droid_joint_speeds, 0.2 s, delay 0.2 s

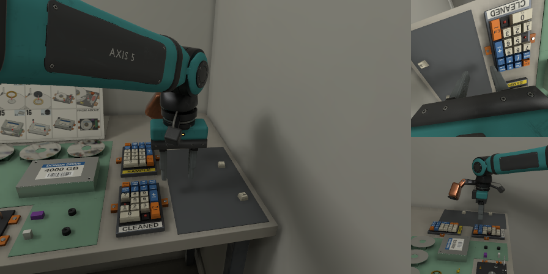R joints -12 -3 108 0 74 -36, 608 121 53, 0 1 -100, -75 67 0, 47. Camera 255 -191 379, 74 51 -45, 60 -80 7

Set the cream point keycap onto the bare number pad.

[0.08, 0.40, -0.42, 0.00, 0.03, 0.08, 0.57]
